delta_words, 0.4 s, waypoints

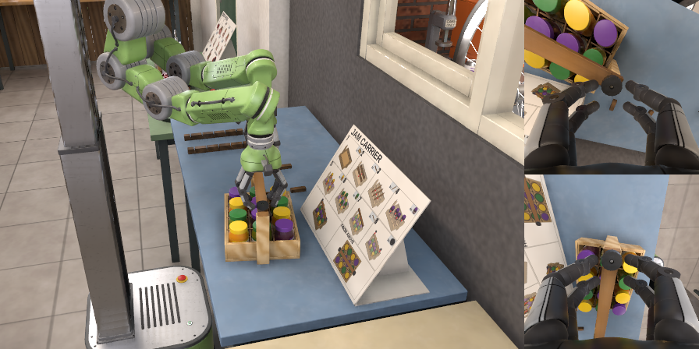R -7 660 1073, 0 100 0, -97 0 -23, 37, tips 19 -26 147, 18 26 146, -18 26 146, -18 -26 146. L -6 660 1335, 0 100 0, -52 0 86, 38, tips 18 27 147, 18 -27 146, -18 -26 146, -18 26 146. Base. Camera 841, 0 48 88, 100 1 0

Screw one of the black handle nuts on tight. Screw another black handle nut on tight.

R left 9 near 5 ccw 35 close 1t500500500i500500500m500500500r500500500 L left 8 away 7 ccw 35t500500500i500500500m500500500r500500500 B500500500
